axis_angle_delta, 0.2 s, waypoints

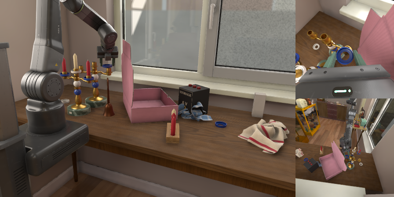R 553 24 1123, 51 39 -77, 60 -80 0, 55. Base. Camera -624 -757 1373, 87 39 -31, 41 -91 2

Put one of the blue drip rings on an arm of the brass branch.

position: 2.6 0.8 -0.2; rotation: 0.03 -0.89 -0.46 0.3; gripper: 4.5
base: 0.0 0.0 0.0
